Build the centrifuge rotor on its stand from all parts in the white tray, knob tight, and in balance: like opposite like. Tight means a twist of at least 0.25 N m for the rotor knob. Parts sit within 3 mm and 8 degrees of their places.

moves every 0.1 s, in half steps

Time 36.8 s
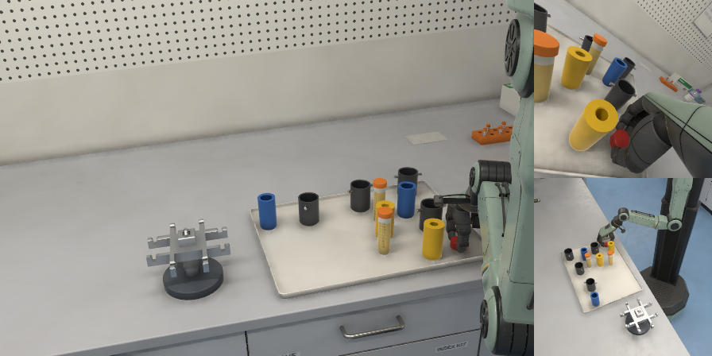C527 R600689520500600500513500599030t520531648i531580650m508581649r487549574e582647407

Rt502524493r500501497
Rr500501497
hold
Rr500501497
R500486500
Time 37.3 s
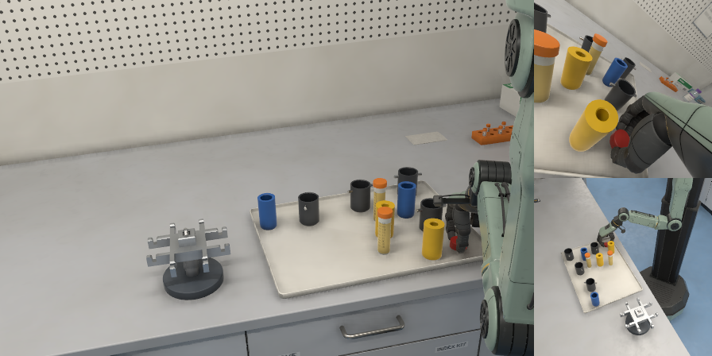C527 R600689520500600500513500599030t520531648i531580650m508581649r487550570e582647407

R498456500
R494424501500498500500r500501498
R487404499500494500500
R473398498500488500500
R454402497498482500500
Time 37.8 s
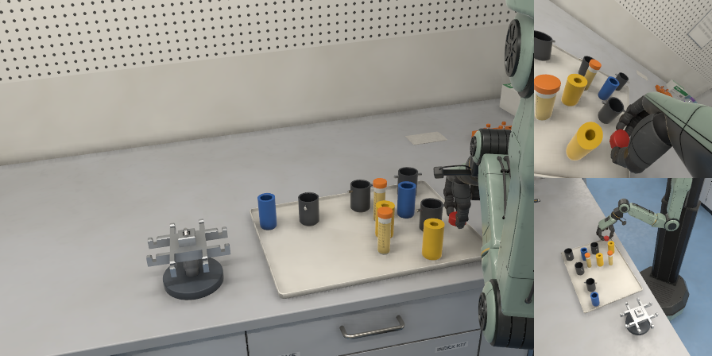C527 R597668520500600501508499600030t520531648i531580650m508581649r487551567e583648412

R433424496498474500500
R414452494498466500500
R403474493498462500500
R399486492499462502500
R399492492500462502500
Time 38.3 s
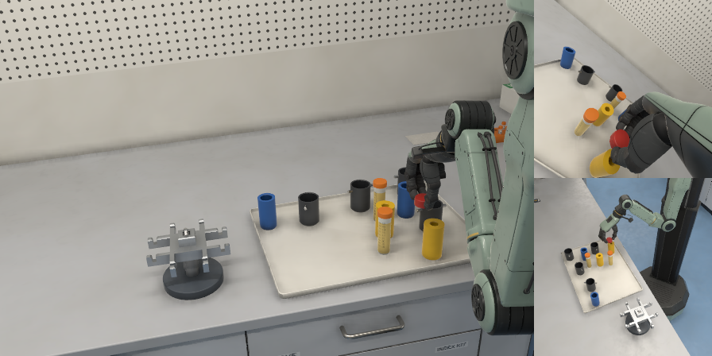C527 R574656518501600500478500598030t520531648i531580650m508581649r487551567e583647418

R399496492500460502500
R399496492499460502500
R399496492499462502500
R400496494500462502500
R400496494500460502500
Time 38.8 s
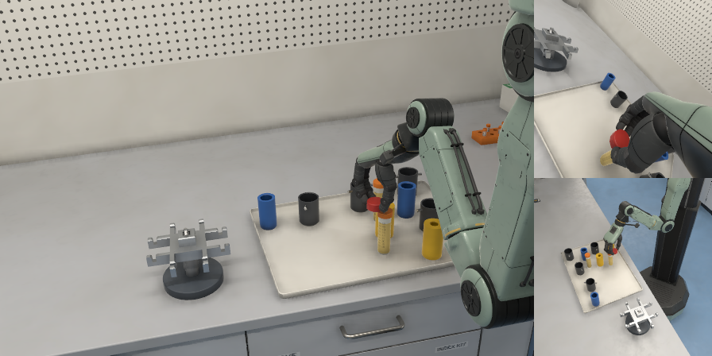C527 R546655516501600500445500584030t520531648i531580650m508581649r487551567e580647424

R399494492499460502500
R399494492499462502500
R397496492500462502500
R397496492500462502500
R399494492499462502500
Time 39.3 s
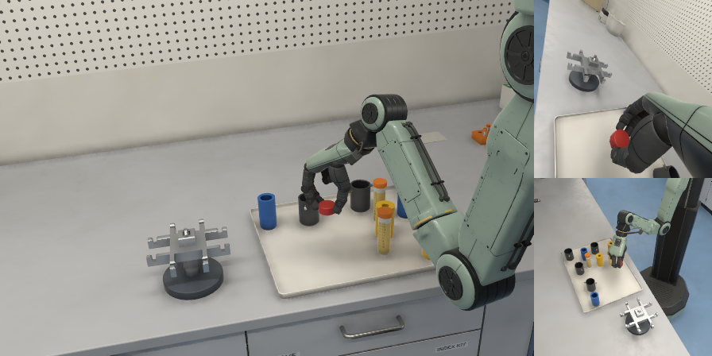C527 R522654514501600500421501561030t520531648i531580650m508581649r487551567e573644434

R399494492499460502500
R399496492500460502500
R399496492500462502500
R399494492500462502500
R397494492500462502500
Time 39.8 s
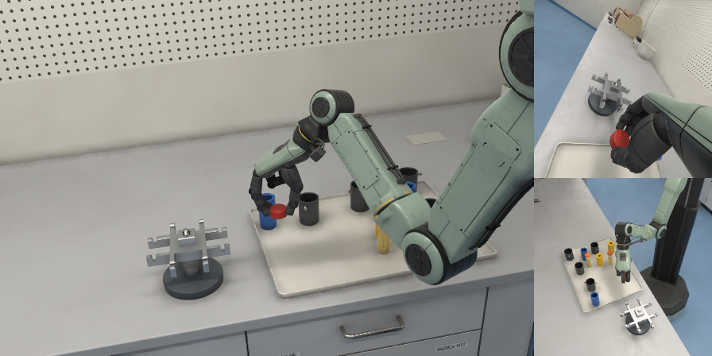C527 R492653511501600500403501525030t520531648i531580650m508581649r487551567e561639446

R399494492499462502500
R399494492499460502500
R399494492501462504500
R397494492501462504500
R399496492500462502500
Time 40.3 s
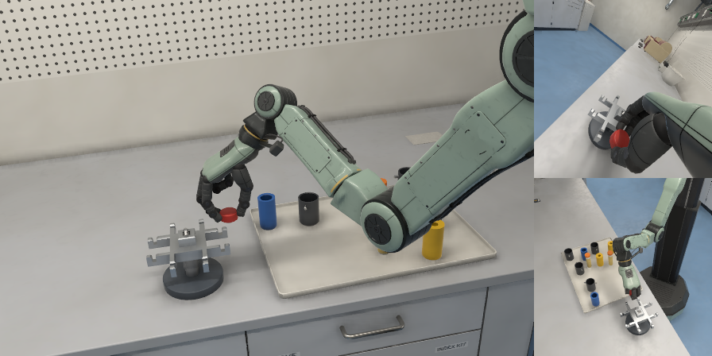C527 R464652509501600500401501489030t520531648i531580650m508581649r487551567e544628457

R403494491500464502500
R411494491500466502500
R427496495500472502500
R450496496500482502500
R477496498501492504500
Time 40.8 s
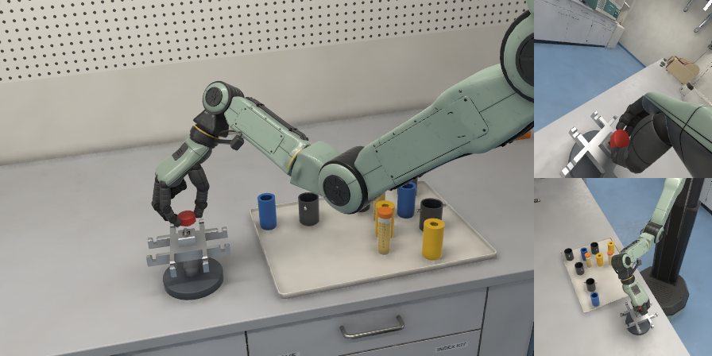C527 R443651507501600500407501462030t520531648i531580650m508581649r487551567e528613465

hold
Rt501524493
hold
R500506500
R500514498
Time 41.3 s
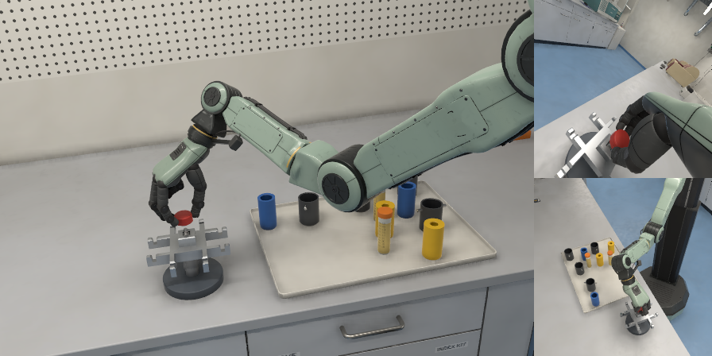C527 R442651507500600500408500461030t519531648i531580650m508581650r487551567e528613465

R501520498502500501500
R502518500
R502512500
hold
R500502500
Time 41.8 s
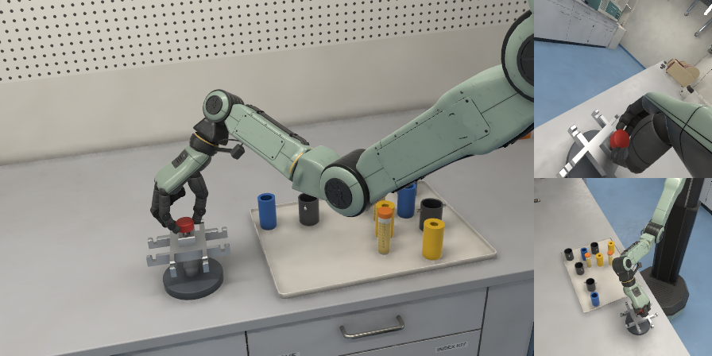C527 R443655507499600501408500461030t519531648i531580650m508581650r487551567e529615464

hold
hold
R500502500t503528491i498486496m499486495
R500506500500504500500t503532489i498484495m499485494
R500506500498530499500t502527492i499487496m499487495
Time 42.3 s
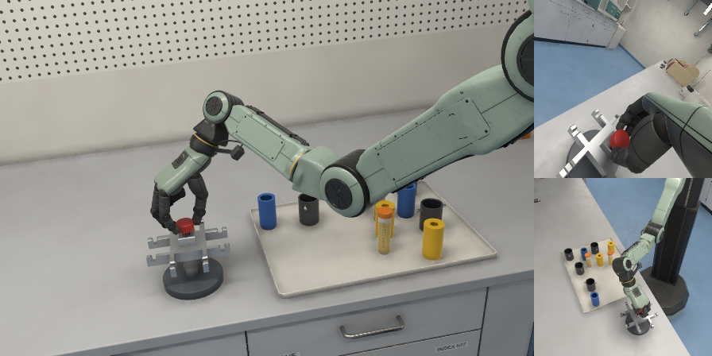C527 R443656507499600501407500462030t519532648i531580650m507581650r487551567e529615463

R499502502498560499500t502524493i499488497m500488496
R500502502500572500500t502521495i498490498m500490497
R500502500500574500500t502518495i498491498m500491497
R500502502500574500500t501516496i498492498m500492497
R500502502500572500500t501513497i499493498m500493498
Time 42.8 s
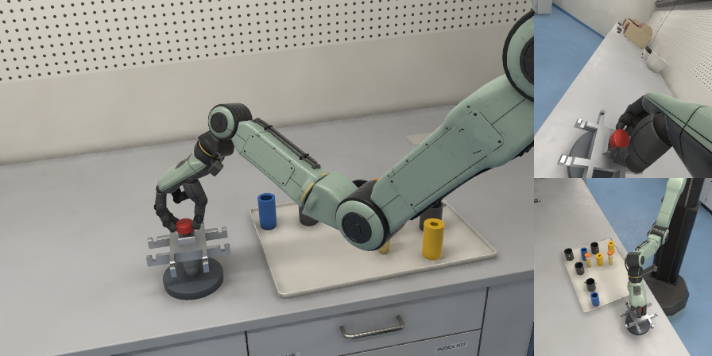C527 R443656507500600499403500525030t519531648i531580650m508581650r487551567e535626452

R500502502502572500500
R500502502502572500500t501513497
R500502500502572500500
R500502502501572498500t501514497
R500502502500570498500
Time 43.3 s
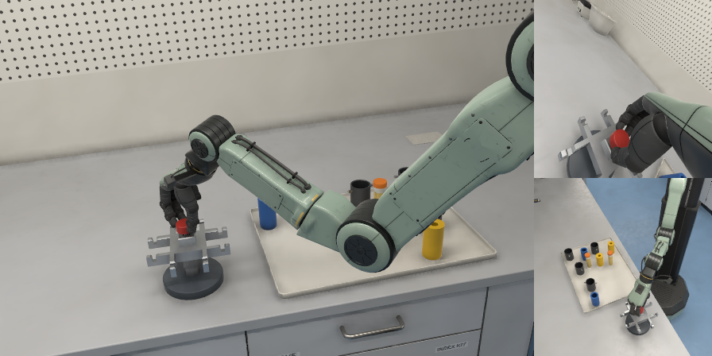C527 R442656507500600500441500581031t520531648i532580650m508581650r487551567e532628442

R500502502500572500500
R502502501502576500500
R502500500501576498500
R500500500500576498500
R500502502500574498500
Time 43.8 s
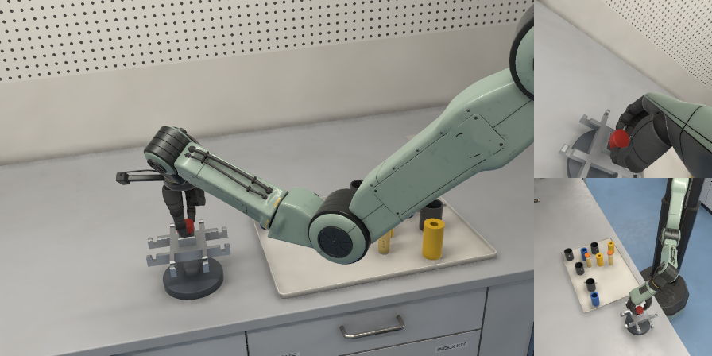C527 R442656507499600500509500600031t520530648i532580650m508581650r487551567e520620441

R502500501501570498500
R502500501501562498500
R500500502500550500500
R500500502498544500500
R502500501498544500500
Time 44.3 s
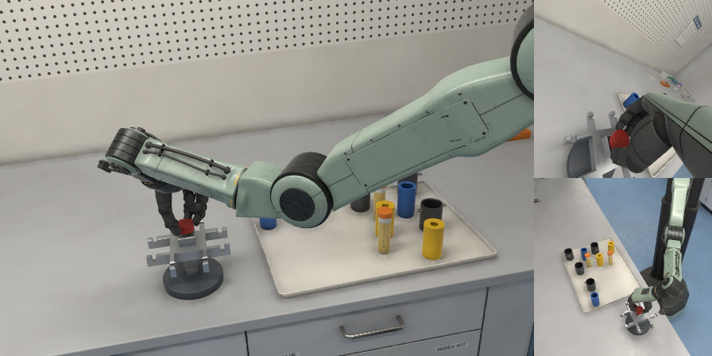C527 R442656507500600500560500580031t519530648i532580650m508580650r487551567e506604445

R502500500500536500500
R502500500500520500500
hold
hold
R500504500500492500500t501512497i499495499m500495498
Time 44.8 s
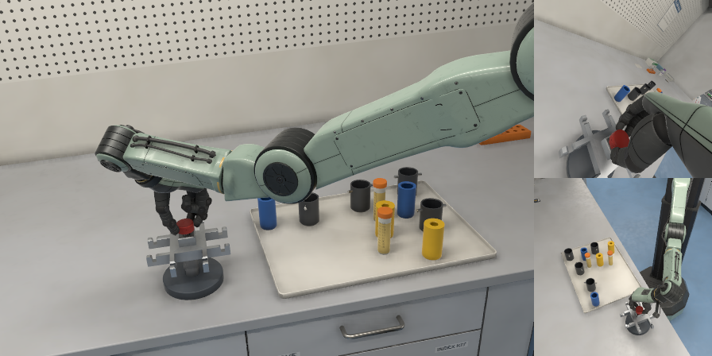C527 R443656507500600500573500568031t520530649i532580650m508580650r487551567e502596447

R500506500500486500500t500505499i499498499m500498499
R500506500498470500500t499500500i500501500m500501500
R500506500498456500500t499500500
R500504500500450500500t499499500i500501500m500501500
R500502500500448500500i500501500m500501500
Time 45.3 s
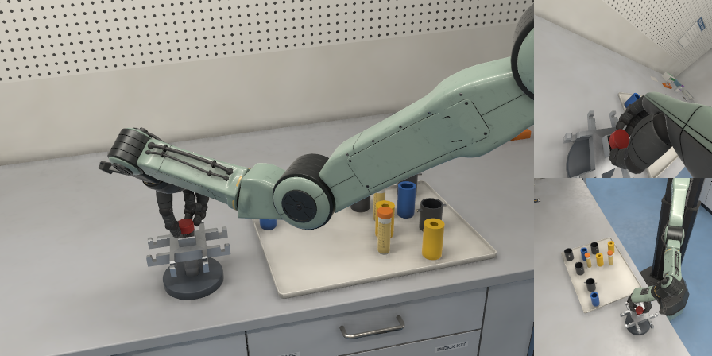C527 R443656507500600500550500587035t520528649i532581650m508581650r487551567e509608444

R498502500500438500500t499499500i500502500m500503500
R500502500500426502500t499495500i500506500m500507500r500499502
R502500500500422502500m500506500r500498506
R500498500500424502500t500497500i499504500
R498498500500424502500t501500500r500499507
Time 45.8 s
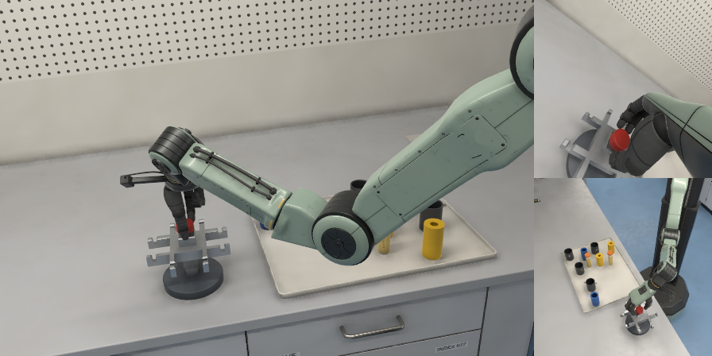C527 R443657507501600500486500599046t519523649i531588650m508588650r487549572e524624440

R500500500500424502500t500501500r500499507
R500500500500426502500t500501500r500499506
R500498500500426502500
R500498500499428502500
R500498500499430502500
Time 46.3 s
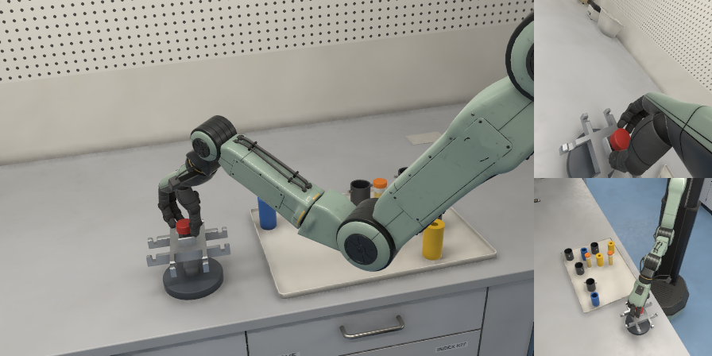C527 R443657507501600500426501567045t519524649i531588650m508588650r487548579e534629444

R499498502499430502500
R499498502499428502500
R500498500499428502500
R500496500499426502500
R500498500499426502500
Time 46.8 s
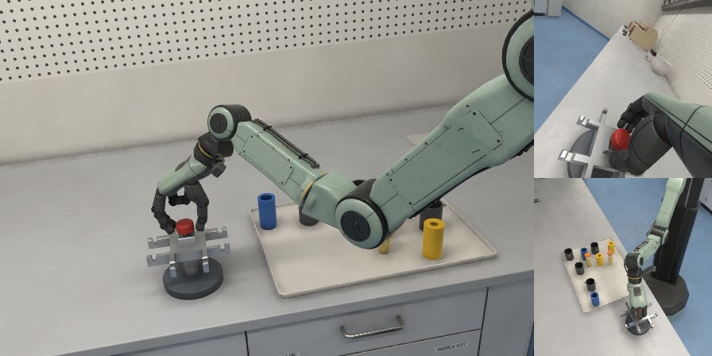C527 R443657507501600500400501505045t519524649i531588650m508588650r487548579e534624455

R499498502499426502500
R498498500498428500500t500503500i500498500m500497500
R498496500498436500500t500505500i500496500m500495500
R500496500498444500500t500505500
R500496500500448500500t500505500i500496500m500495500
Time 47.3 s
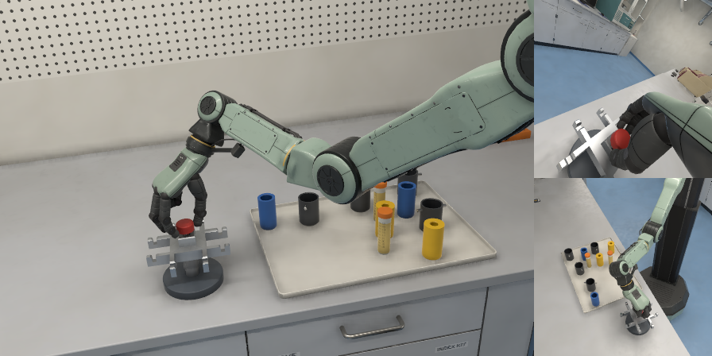C527 R443657507500600500417500445037t520528649i531584650m508584650r487548579e526608468

R500496500500456500500t500499500i500496500m500496500
R500498500498466500500i500496500
R500500500500492500500t501516496i499495499m500495498r500500499
R500500502500524500500t502530491i499489496m500488495r500500496
R502500500500542500500t503531490i498488496m500488495
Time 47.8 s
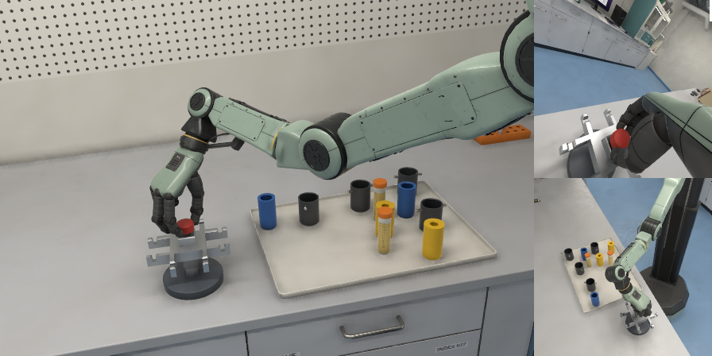C527 R442657507500600500429500429032t519530648i531581650m508580649r487548579e522601471

R500498498500546500500t503530490i498486496m500487495r500500496
R498498499500548500500t503527492i498487497r500500497
R498498499500560502500t504529491i498486496m499486495r500500497
R500498498502570501500t504527492i498487497r500501497
R500498498500574500500t503524493i498489497m500489496r500501497
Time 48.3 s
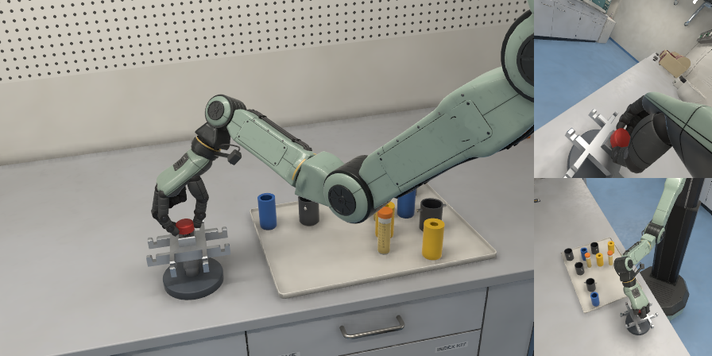C527 R443657507500600500402500479030t519532648i531581649m507580649r487548572e531619460

R498498500500574500500t502521494i499490497m500490496r500501497
R498498500502574500500t502519495i499491498m500491497r500501497
R498498499502574500500m500492497
R498498499502572501500t502518495i498492498r500501498
R498498500502572501500t502518496r500502499
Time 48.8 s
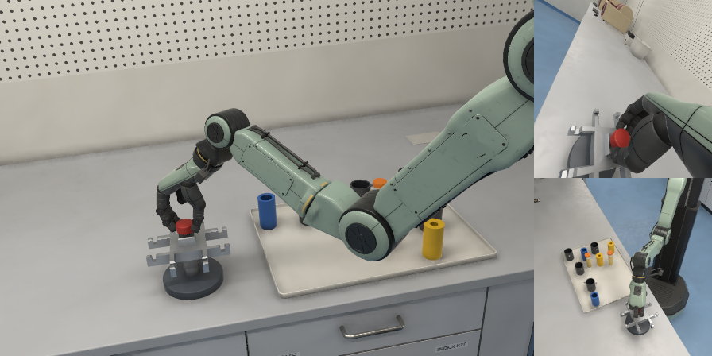C527 R443657507500600499412500547030t519531648i531581650m508580649r487550568e535628448

R498498500502570500500
R498498500502570500500
R498498500502572500500
R498498500501572498500
R498498500501574498500
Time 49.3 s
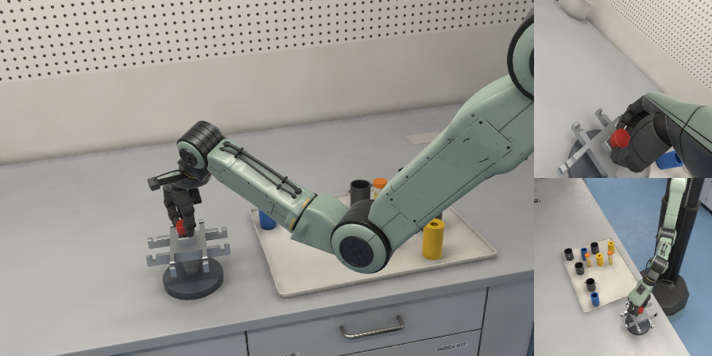C527 R442657507500600499460500592031t519531649i530581649m508580649r487552568e530627441

R500498500502576500500i499492498
R500498500502576500500m500493497
R500498502500574498500t503517496m500493498
R498498500500572498500
R500498502501566498500
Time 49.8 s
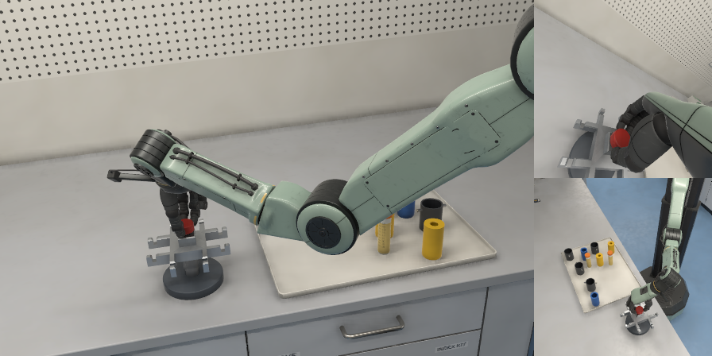C527 R442657507499600500529501596031t519531649i531581649m508581649r487552568e515615442

R500498502501554498500
R500498502500546498500
R500498502498544499500
R500498502500542498500
R500498502500530498500
